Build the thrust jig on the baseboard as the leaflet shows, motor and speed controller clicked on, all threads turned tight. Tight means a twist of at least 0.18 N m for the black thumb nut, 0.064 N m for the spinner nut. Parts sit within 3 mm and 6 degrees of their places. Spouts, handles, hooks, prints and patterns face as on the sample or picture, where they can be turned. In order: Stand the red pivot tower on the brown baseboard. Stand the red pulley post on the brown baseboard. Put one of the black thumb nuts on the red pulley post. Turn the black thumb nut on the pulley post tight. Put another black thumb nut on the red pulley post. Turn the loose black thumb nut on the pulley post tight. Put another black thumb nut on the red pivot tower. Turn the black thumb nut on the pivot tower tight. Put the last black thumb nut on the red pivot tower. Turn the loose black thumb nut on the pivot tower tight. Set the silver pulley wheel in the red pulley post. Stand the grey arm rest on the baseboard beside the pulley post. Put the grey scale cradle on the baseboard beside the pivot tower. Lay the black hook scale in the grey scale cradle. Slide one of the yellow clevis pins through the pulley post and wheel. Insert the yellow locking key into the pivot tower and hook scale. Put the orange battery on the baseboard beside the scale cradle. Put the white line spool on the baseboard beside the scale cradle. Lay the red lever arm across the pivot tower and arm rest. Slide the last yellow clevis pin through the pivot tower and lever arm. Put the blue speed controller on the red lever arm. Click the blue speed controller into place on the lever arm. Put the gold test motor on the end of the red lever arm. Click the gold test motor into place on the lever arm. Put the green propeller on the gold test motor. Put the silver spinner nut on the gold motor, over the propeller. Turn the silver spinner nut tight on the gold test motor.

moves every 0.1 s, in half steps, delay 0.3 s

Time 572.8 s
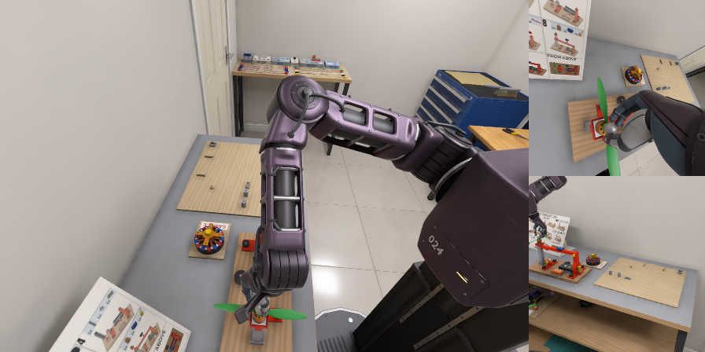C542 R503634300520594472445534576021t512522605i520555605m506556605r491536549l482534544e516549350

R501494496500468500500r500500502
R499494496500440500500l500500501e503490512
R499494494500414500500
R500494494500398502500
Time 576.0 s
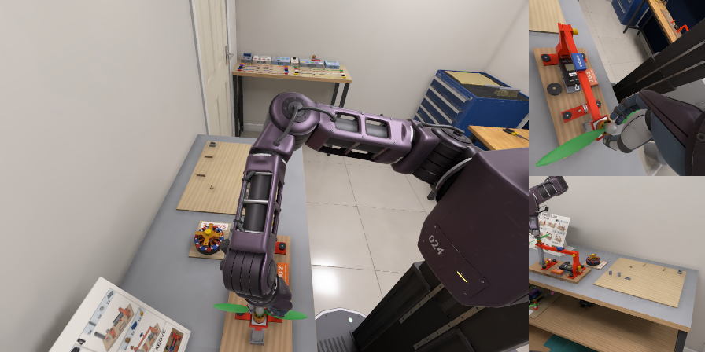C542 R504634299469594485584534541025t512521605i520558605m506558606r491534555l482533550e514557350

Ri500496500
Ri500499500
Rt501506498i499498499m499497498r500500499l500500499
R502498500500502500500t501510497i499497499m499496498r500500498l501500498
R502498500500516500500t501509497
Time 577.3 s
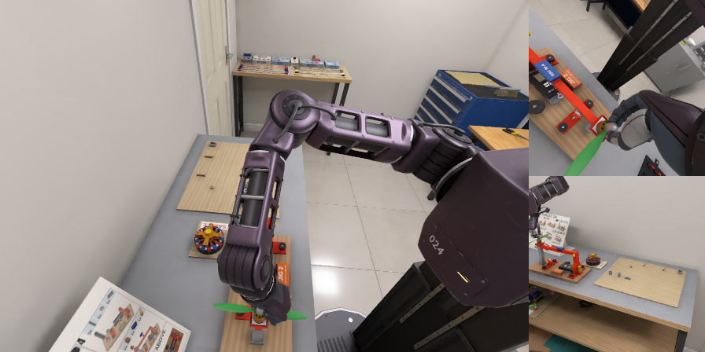C542 R504634299466594501594534498012t513527604i520551605m505553605r492534551l483533546e514556352

R499498496500584500500
R499500496500582500500e503496522
R499500496500582502500i500498499r500501499l500501499e504498524
R499500496500584502500e502504526
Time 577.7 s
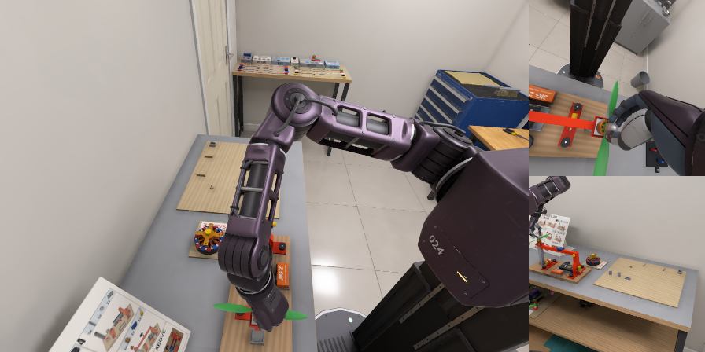C542 R504634299472594520578534448013t513527604i520551605m505553606r492534549l482533544e515554355

R498498499500584502500
R498500499500584500500e504494516
R498500499500584500500e503502520
R500500498500584500500e502504516
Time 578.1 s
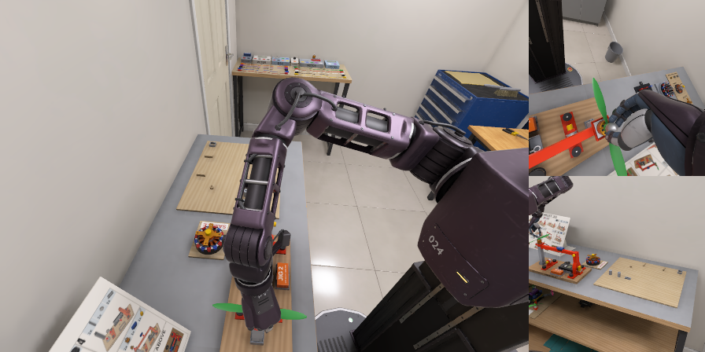C542 R504634299486594532538535414012t512527604i520551604m505553605r492536548l482535543e516553359

R500500500500584500500e501504514
R498500500500584500500
R499500502500584500500
R499500502500584500500e500502500
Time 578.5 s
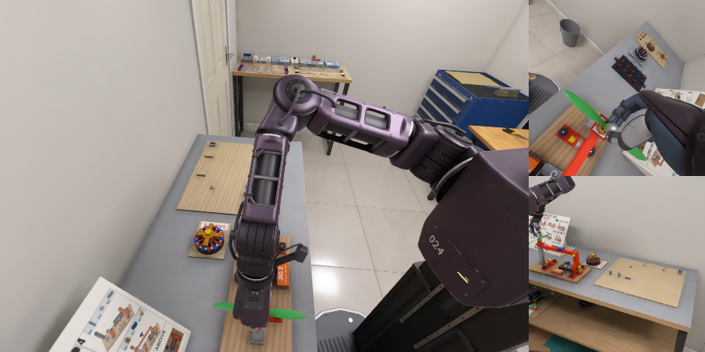C542 R504634299505594534486535407012t512527604i520550604m505553606r492536548l482535543e516553362

R500500502502584500500
R501500504502584500500
R501500504500584502500
R501500504500584502500
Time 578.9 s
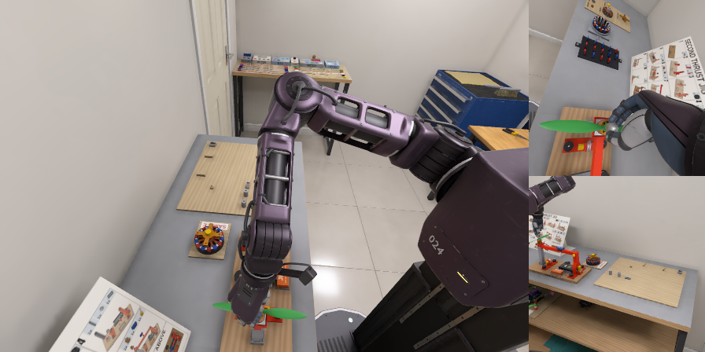C542 R503634299523594526438534429012t512527604i520551604m505553606r492536548l482535543e517552363

R501500504500584500500
R503500505500584500500e497498480
R503498505500584500500
R505498505500584500500e499488471
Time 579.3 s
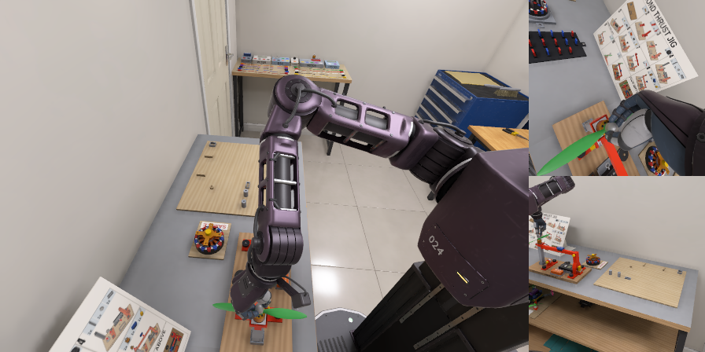C542 R503634299532594510410534473012t512527604i520551604m505553606r492536548l482535543e516553361

R505500503500584500500
R505500503500584500500t500506499e499494471
R505500503500580500500t500504499i499499500m500496498l500500501
R504498501502566500500r500500501e503484470
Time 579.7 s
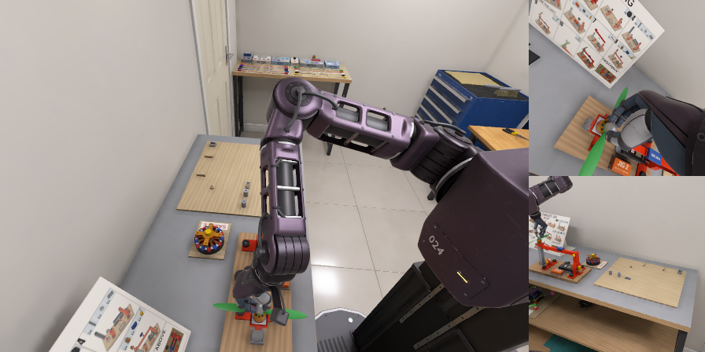C542 R503634299533594490410534526012t513527604i520551604m505553606r492536548l482535543e516552357

R504500499500550500500t501505499m500497499e503480472
R504500499500528500500l501500501
hold
hold
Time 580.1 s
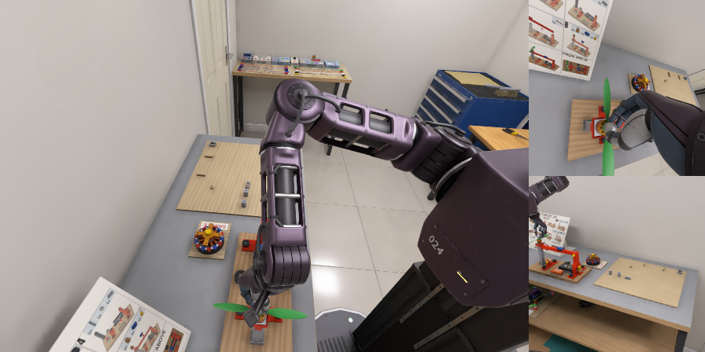C542 R503634300523594475436534569013t512526604i520551605m505551605r492536548l482535543e516551352

Rt501504499m500498500
Rt500502500i500499500m500499500
Rt500499500i500501500m500501500
Rt500497500i500504500m500504500
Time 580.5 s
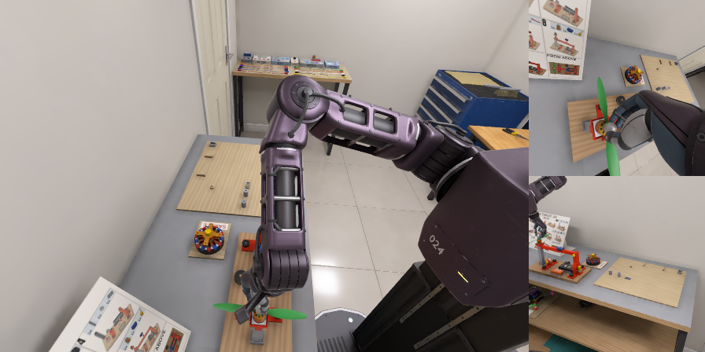C542 R503634300520594473445534576013t512526604i519551605m505551605r492536549l482535544e516549350

Rt500496500i500505500m500505500
R501498498
Rm500503500r500500502l500499502
Rm500502500r500500503l500498503
R503498497500498500500r500498505
R501498498500480500500i500501501l500499502
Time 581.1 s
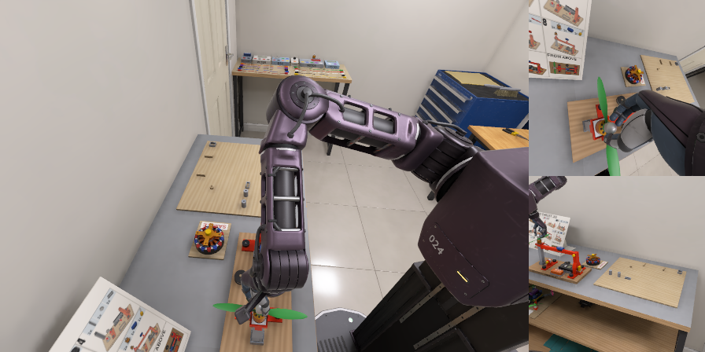C542 R503634300520594473444534576021t512522605i520556605m505555605r492536549l482535544e516549350

R501494496500456500500l500499502
R499492496500426500500r500500502l500500501
R499492494500404500500l500500501e504492526
R500496494500390500500l501500501e505494528
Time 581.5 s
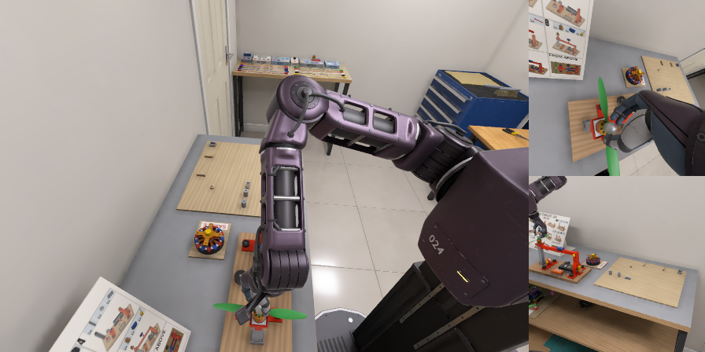C542 R503634300522594473441534573023t512521605i520557605m505557605r492534553l482533547e516549350

R502498493500388500500
R504498493500390500500l500500501
R502500493500390500500e498526542
R504500493500390500500
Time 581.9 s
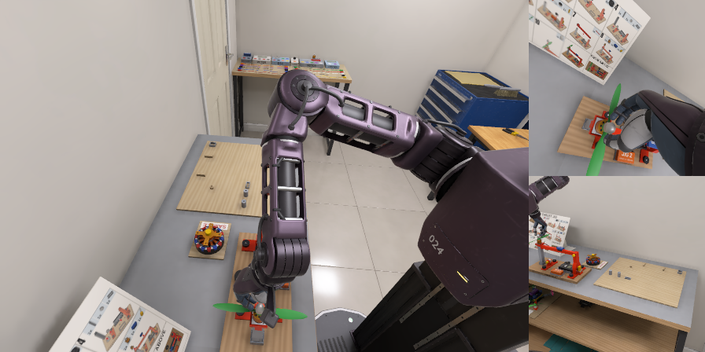C542 R503633299533594490410535528024t512521605i520558606m505557605r492534555l482532549e517548355

R504500493500388500500
R506498492500388500500
R507498494500388500500e500516515
R507500496500388500500e498518509
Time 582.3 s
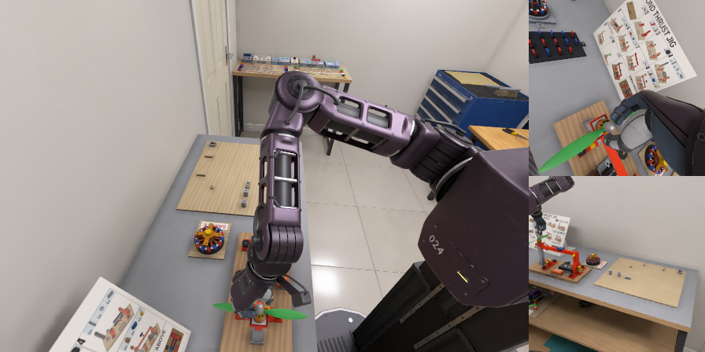C542 R503633299531594515415535460024t512521605i520558606m505557605r492534555l482532550e517551362

R508500498500386500500e497522503
R508500498500388500500
R508500500500388500500
R508500500500386500500
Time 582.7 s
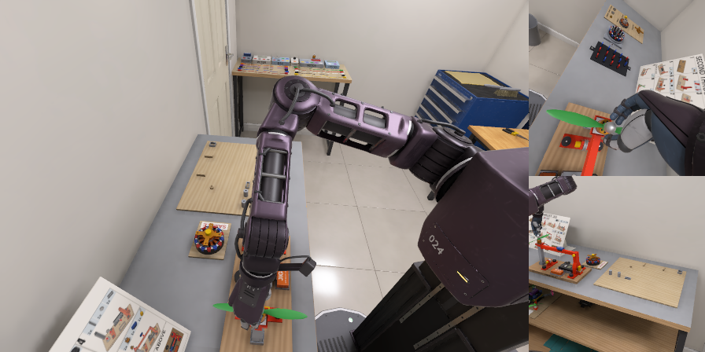C542 R504633299513594533466535413024t512521605i520558606m505557605r492534555l482532550e516555364

R507498502500388500500e494524485
R507498502500388500500e494512475
R507498502500388500500
R507500502500388500500e494502468
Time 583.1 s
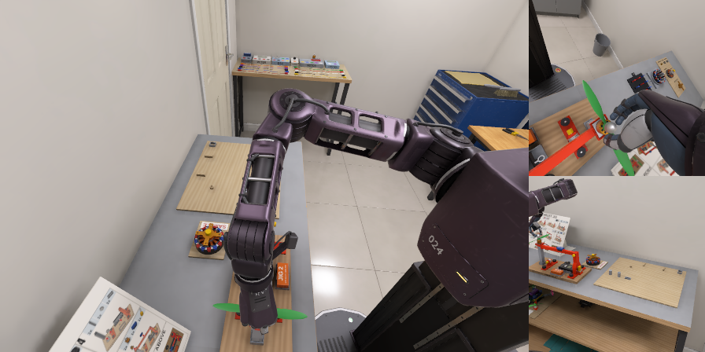C542 R504633299487594532536535413024t512521605i520558606m505557605r492534555l482532550e515561364

R505502503500388500500e498474459
R503502503500388500500e499462457
R501502504500392500500e502462458
R500504502500410500500e502474467
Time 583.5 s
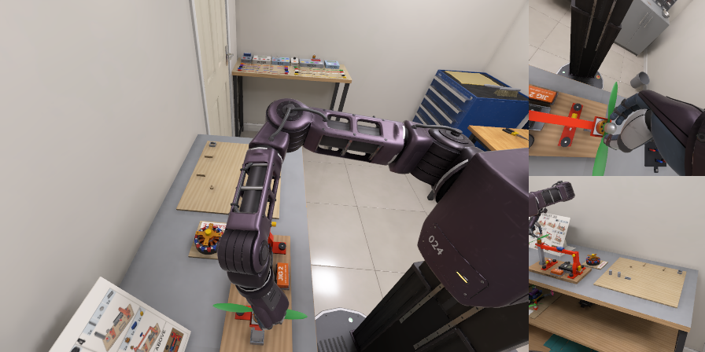C542 R504633299469594514586534462024t512521605i520558606m505557605r492534555l482532550e514563359

R500506502500432500500e503478472
R502504500500462500500
hold
hold
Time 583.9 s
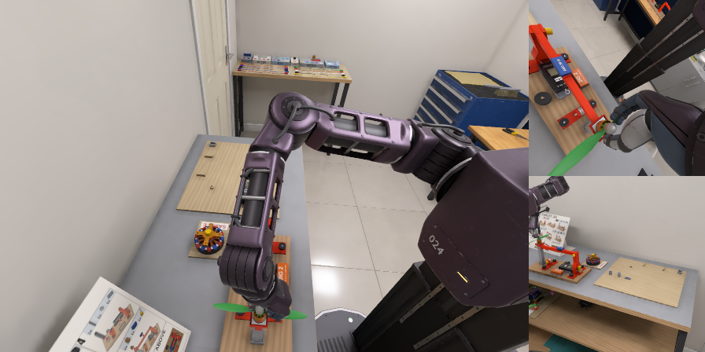C542 R504634299467594490590534526024t512521605i520558606m505557605r492534555l482532550e514557351

hold
R504500499500500502500t501506500i500494500m500495500
hold
Rm500495500
R501500498500500500500t500504499i500498499m500499499
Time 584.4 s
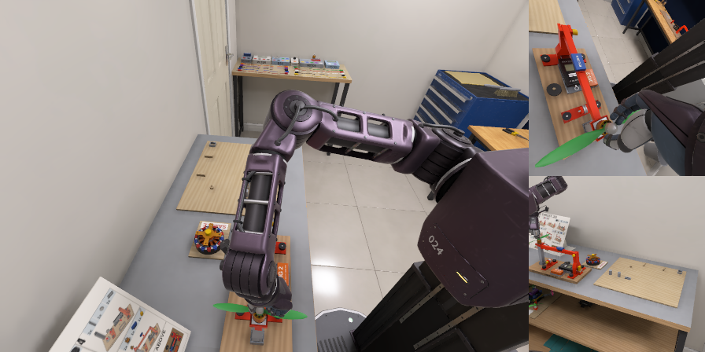C542 R504634299470594485585534541024t512521605i520558606m505557605r492534555l482532550e515555349

Rt501508497i500496498m500498498r500500498l501501499
R502500500500502500500t501509497m500497498l501500498
R504498499500516500500i499496499m500496499r500500497l501500498
R503498497500532500500l501500498
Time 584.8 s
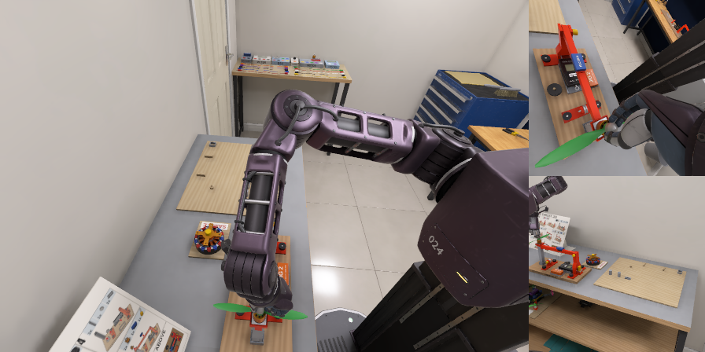C542 R504634299469594485584534541014t513526605i520552606m505553605r492534555l482532550e515555349

R503498495500554500500r500500498l500500498
R503500495500572500500m499495498r500500498l500500498e501496512
R502500493500582500500
R502500493500582502500i500497499r500500498l500500498e503488512
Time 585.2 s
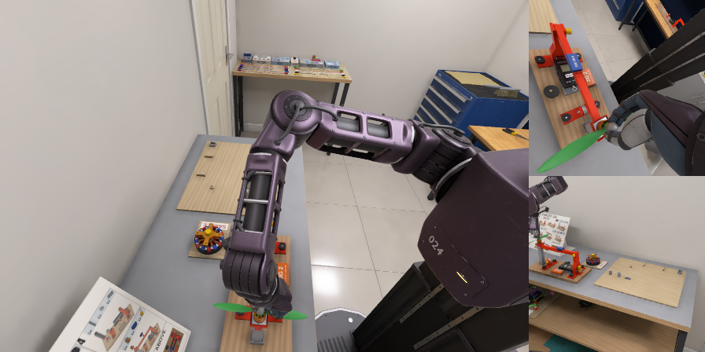C542 R504634299468594488588534533012t513527604i520551605m506553605r492534553l483533547e515555350

R502498493500582502500
R500498494500584500500r500500498l500501498
R500498494500584500500
R501500496500582500500e503496522
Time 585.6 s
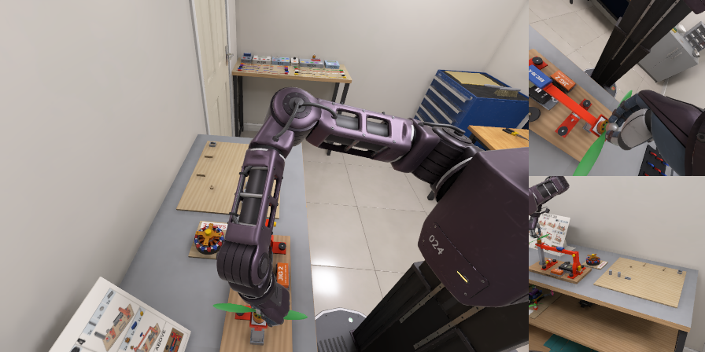C542 R504635299466594506593534485012t513527604i520551605m505553605r492534550l482533545e515555352

R501500496500584500500r499501499l500501499e503502528
R499498496500584500500e503504528
R499498496500582502500e503496522
R497498497500582502500e504494517
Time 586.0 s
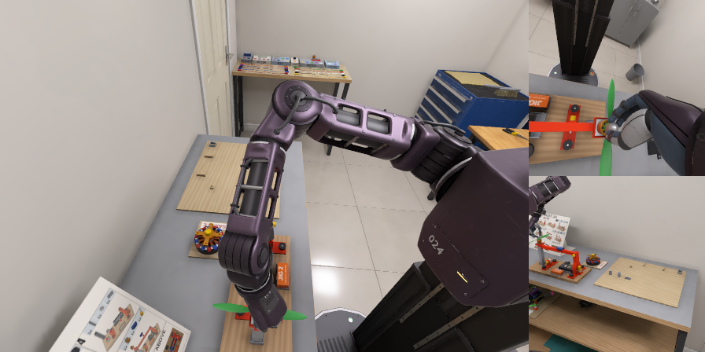C542 R504634299474594523570535438012t513527604i520550605m505553605r492534549l482534543e515553355

R499500496500584500500r500501499l500501500e503500520
R500500498500584500500e503502520
R498498499500584500500e502502518
R498500499500584500500
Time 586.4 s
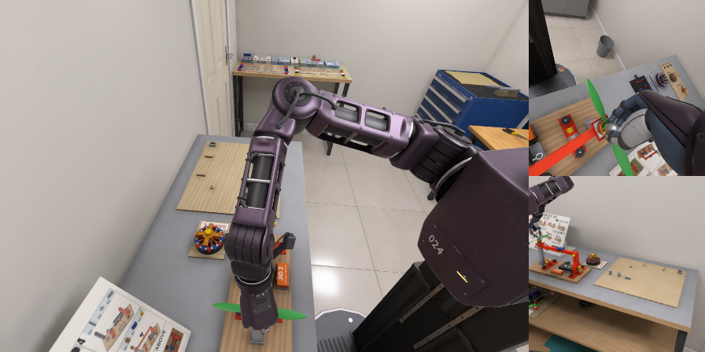C542 R504634299490594533526535410012t513527604i520550605m505553605r491535548l482534543e516553360

R498500500500584500500e501500506
R500498500500584502500
R500498502500584502500
R499500502500584500500
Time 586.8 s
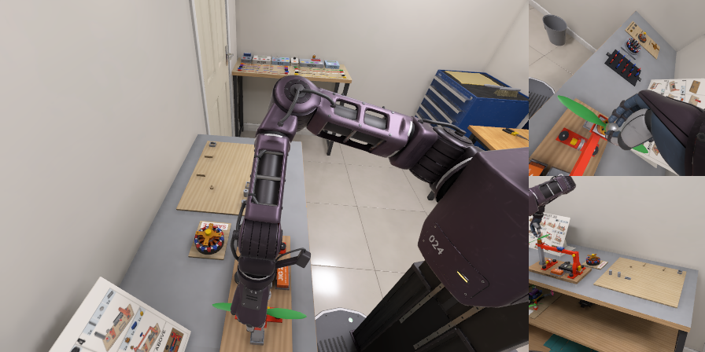C542 R503634299510594533474534410012t513527604i520550605m505553605r491535547l482535543e516553363

R499500502500584500500
R501500504500586500500
R503500503500586500500
R503500503500584500500
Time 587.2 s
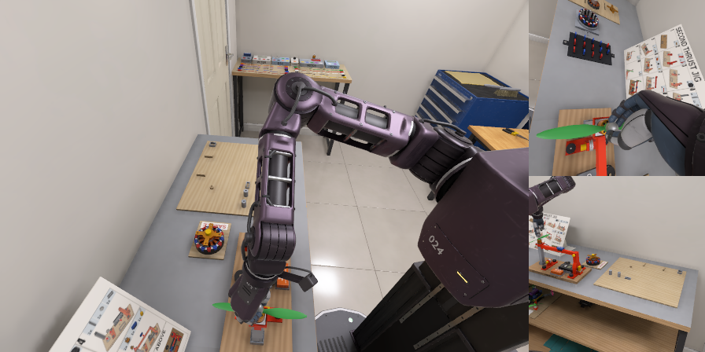C542 R503634299525594523429534438012t513528604i520551605m505553605r491535547l482535543e517552362

R503498503500584500500e498494476
R503498505500582500500
R503500505500582500500
R503500505500584500500t499504499i499498500m501496499e499494471
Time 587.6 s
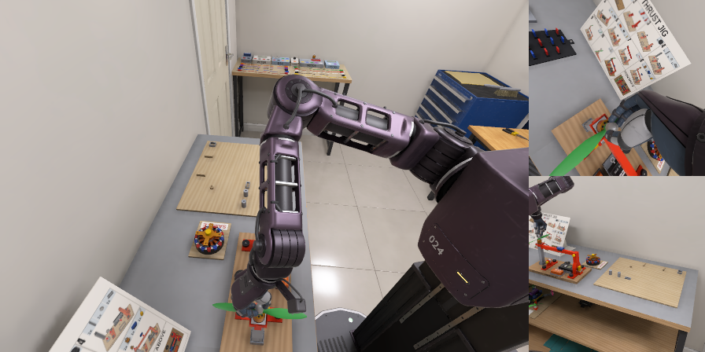C542 R503634299534594505407534487012t513528604i520551605m505553605r491535547l482535543e516552360

R505500505500584500500r500500501l500499501
R505498503500580500500t498506498m500497499
R506498500500566500500t499506498m500498499
R504500501500550500500r500500501l501500501e501490479
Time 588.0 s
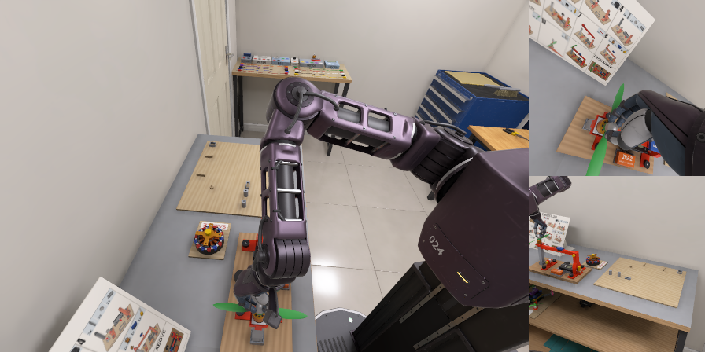C542 R503634299531594486414534539012t514527604i520551605m505553605r491535547l482535543e516551355

R504500501500528500500t501505499
hold
hold
hold
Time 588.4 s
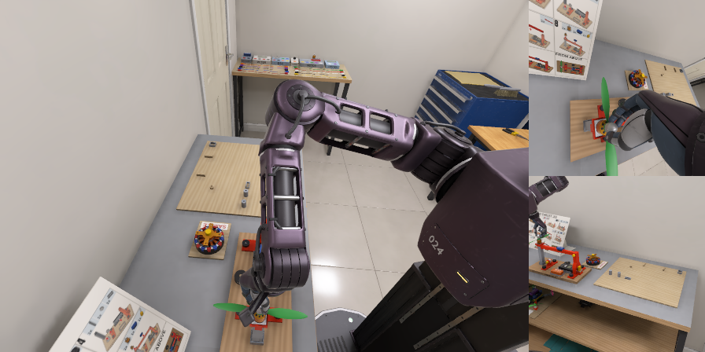C542 R503634300521594473441534573013t511526604i520551605m506552604r491535548l482534544e516551351

Rt501503500i500499500m500499500
Rt500500499i500500501m500501500
Rt500498500i500502500m500502500
Rt500496500i500504500m500505500
Rt500496500i500504499m500503500
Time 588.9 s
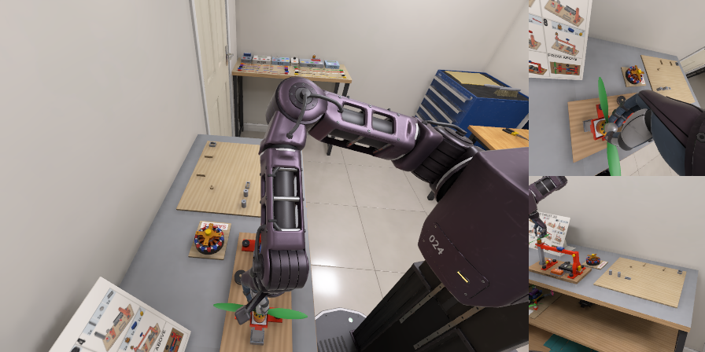C542 R503634300520594472444534576014t511526604i520551606m506552605r492535549l482535544e516550351

Ri500505500m500502500r500500501
Rt501499500l500500502
Ri500502500m500501501r500500502l500500503
R501498498500490500500
R501494496500470500500r500498503
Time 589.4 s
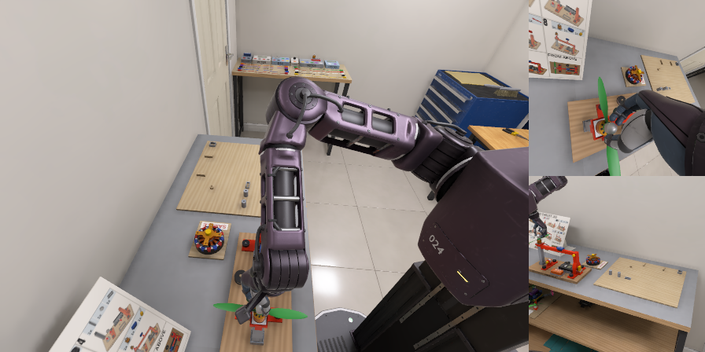C542 R503635300520594472444534576022t511522604i520556605m506556604r492535549l482535544e516550351

R501492496500442500500r500498503l500500501
R500492494500414500500l500500501e505490519
R500494494500396500500r500500502l500500501e506490523
R500496494500390502500
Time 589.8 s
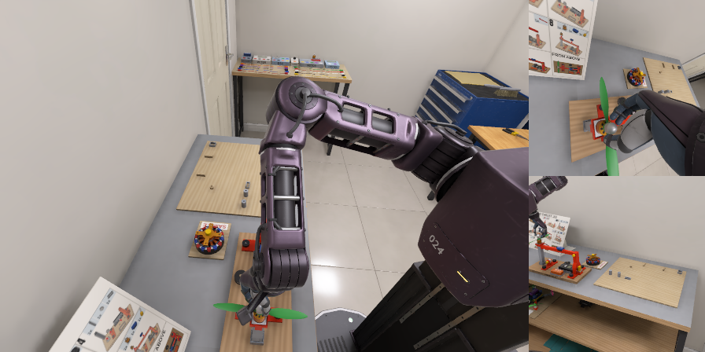C542 R503634300523594474438534571023t512521604i520558606m506557605r492535552l482534547e516550351

R502498491500388502500
R502500491500388500500r500500501l500499501e502502526
R504500493500388500500
R504498493500388500500
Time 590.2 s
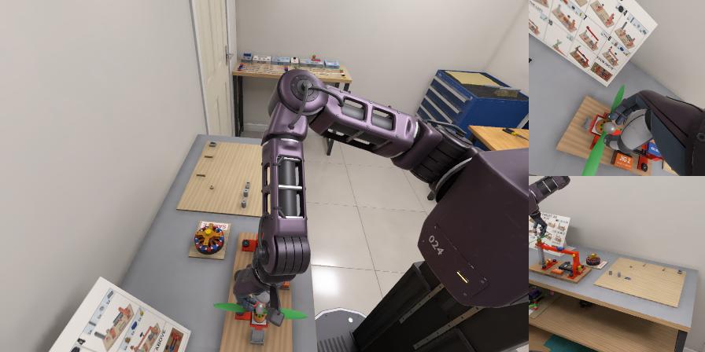C542 R503633299534594493408534519023t512521604i520558605m506557605r492534555l482534548e517548356

R507498494500390500500
R505498495500390500500
R507500496500388500500
R507500496500388502500l501500501e496524507
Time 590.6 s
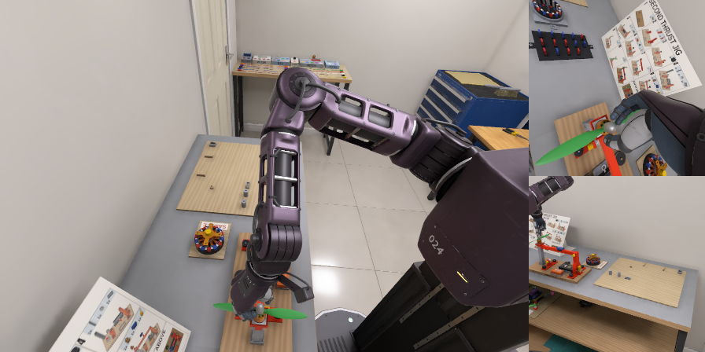C542 R503633299529594518420534451023t512521604i520558605m506557605r492534555l482533549e517549361

R508500498500386500500e494528501
R508500498500388500500
R508500500500388500500l500499500
R508500500500388502500
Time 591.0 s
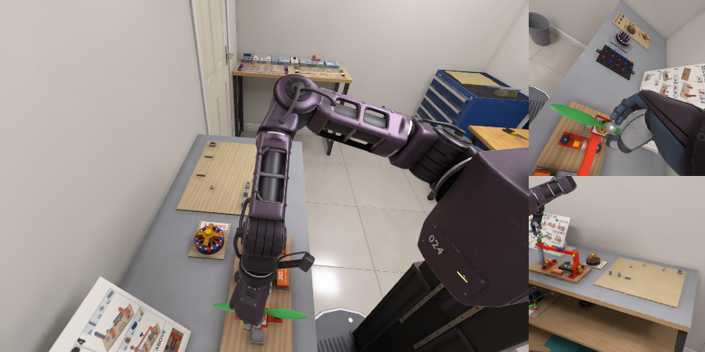C542 R504633299509594533475534410023t512521604i520558605m506557605r492534555l482533549e517554364

R507498502500388502500e493524481
R507500502502386500500
R507500502502386500500e495510472
R505500503500388500500e496492466
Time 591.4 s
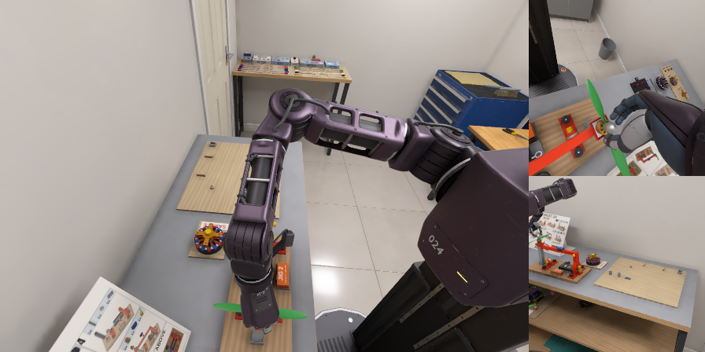C542 R504633299484594530544534417023t512521604i520558605m506557605r492534556l482533550e515561363

R503500503500388500500e498470461
R503502503500390500500e501460454
R503506503500400500500e503466462
R501504504500420500500e503474470
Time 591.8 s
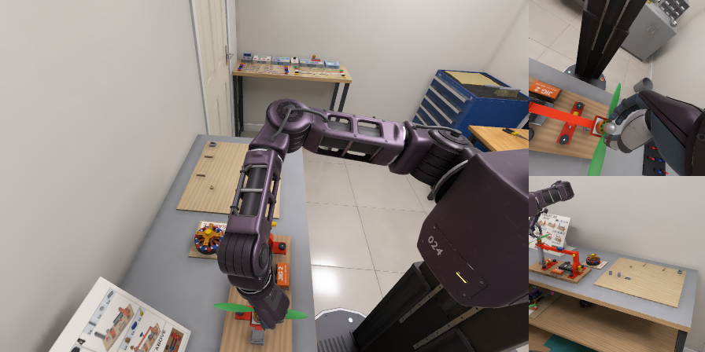C542 R504633299468594511589534471023t512521604i520558605m506557605r492534556l482533550e514563358

R500502502500448500500
R502502500500474502500
hold
hold
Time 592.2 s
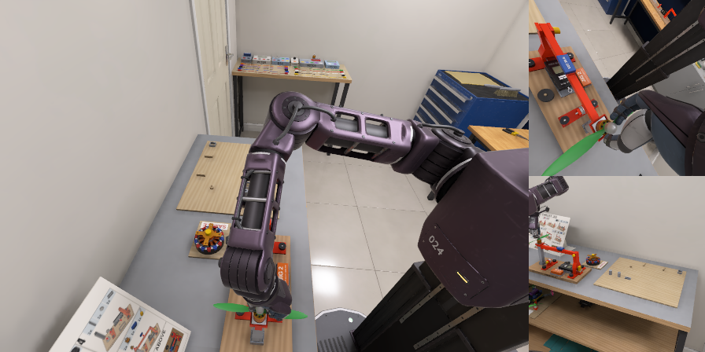C542 R504634299468594488589534532023t512521604i520558605m506557605r492534556l482533550e514556351

hold
Rt500505500i500494500m499494500
R501500498500502498500
hold
Ri500498499m500498499
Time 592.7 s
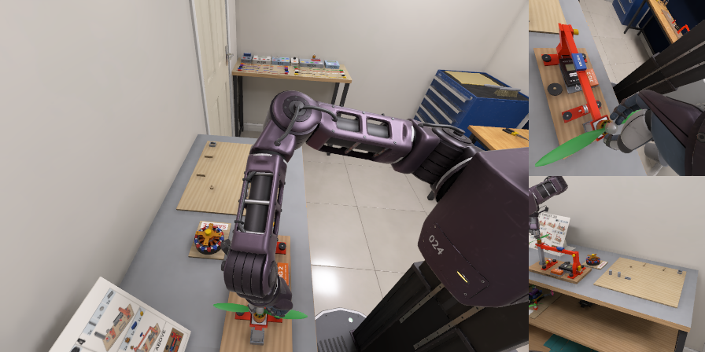C542 R504634299469594485584535542023t512521604i520558605m506557605r492534556l482533550e514556350

Rt501506498i499497499m500497498r500500498l500501499
R502498500500502502500t501509497i499496498m500496498l501500498
R503498497502516501500i499496499r500500497l501500498
R503498497502532500500t501508498l501500498
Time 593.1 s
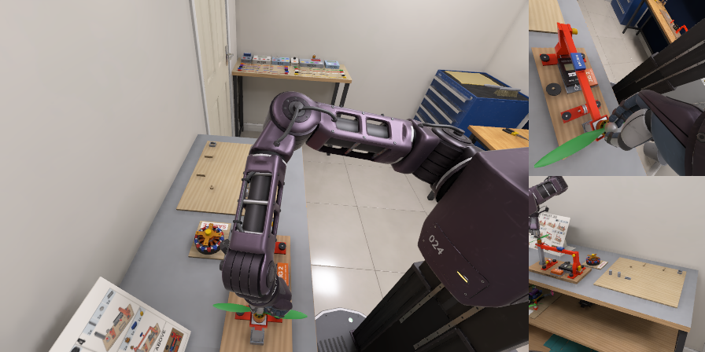C542 R504635299470594485585534541014t512525605i520552605m505552605r492534556l482533550e514556350

R503500495500556500500m500495498r500500498l500500498e501496506
R503500495498572500500r500500498l500500498
R503498495500582502500
R502498493500584500500i500497499r500500498l500500498e503488512
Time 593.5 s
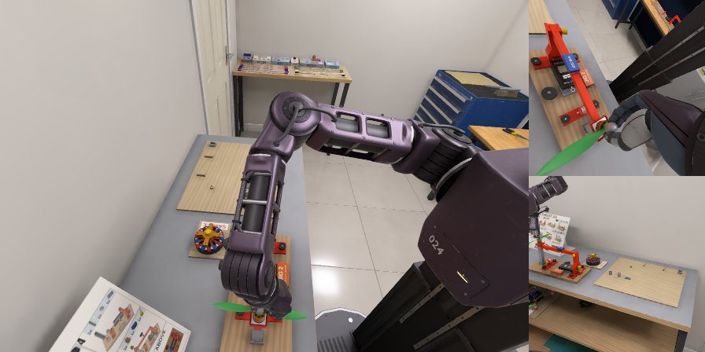C542 R504635299468594490590533529013t512526604i520551605m505552605r492533553l483533547e514556350

R502500493500582500500
R500498494500582500500r500500498l500501498
R501498496500582500500e502500524
R499500496500584500500
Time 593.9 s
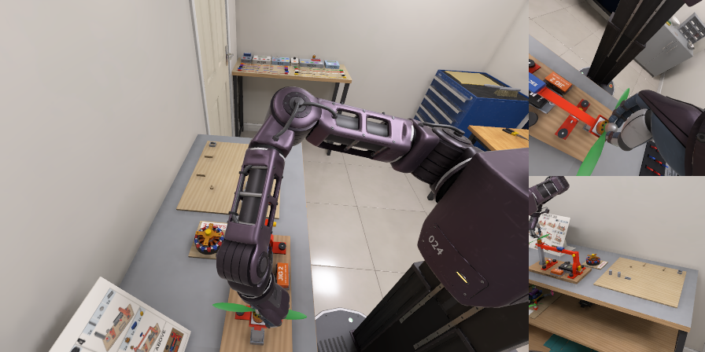C542 R504635299467594508591534477013t512526604i520551605m505552605r492533550l482533545e515555352

R501500496500584500500r500501499l500501499e503496522
R499500496500582502500e502496518
R499500496502582501500e503498520
R498500499500584500500e503500522
